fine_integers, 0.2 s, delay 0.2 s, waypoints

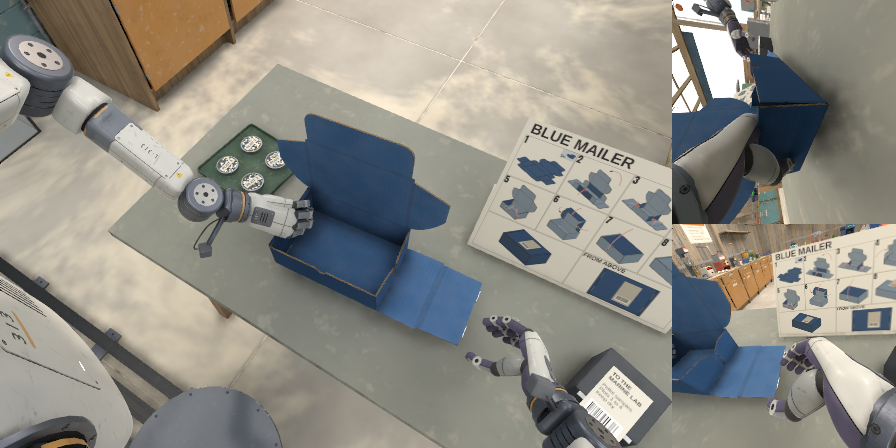R 556 -350 897, -8 74 -67, 99 11 0, 54, tips 15 12 124, 21 82 126, 4 81 125, -12 82 122, -27 84 109. L 538 85 854, 72 6 -70, -16 98 -8, 4, tips 17 -38 123, 21 -57 124, 5 -57 125, -12 -57 121, -27 -57 110. Base. Camera 227 -311 1656, 38 35 -86, 67 -74 -1
55604,-34998,89714,-16162,-18068,-7214,5393,1527,1235,12429,2133,8154,12564,420,8101,12546,-1230,8172,12180,-2739,8398,10921,53848,8549,85443,-2250,23300,-107,354,1737,-3822,12278,2052,-5667,12433,456,-5686,12455,-1230,-5684,12132,-2718,-5697,10970,0,0,0

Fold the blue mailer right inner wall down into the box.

55856,-34687,88427,-16221,-18059,-7200,5325,1523,1216,12427,2171,8149,12568,424,8106,12542,-1242,8154,12172,-2732,8433,10890,53849,8841,85530,-1941,23332,-225,0,1784,-6237,11171,1940,-4077,11689,428,-5057,12146,-1244,-5491,12009,-2734,-5616,10951,12,-57,-2
